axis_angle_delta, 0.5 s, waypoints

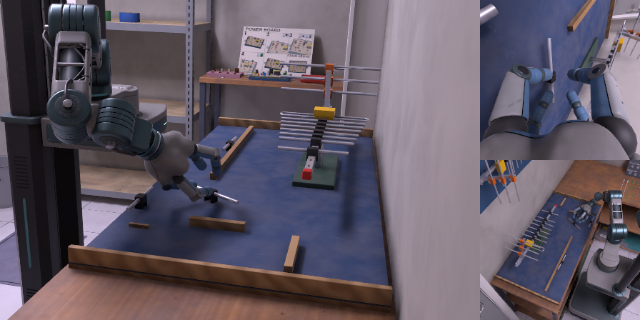R 413 -342 72, 43 70 -57, 81 -3 58, 45, tips 0 -32 157, 32 0 158, 0 32 157, -32 0 157. Base. Camera 696 -1388 445, -18 94 -29, 98 20 3

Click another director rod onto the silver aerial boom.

position: 0.5 0.7 0.1; rotation: -0.84 0.53 0.00 23.2; gripper: 3.9; thumb: 0.0 0.2 0.0; index: -0.4 0.0 0.0; middle: 0.0 -0.2 0.0; ring: 0.2 0.0 0.0
base: 0.0 0.0 0.0
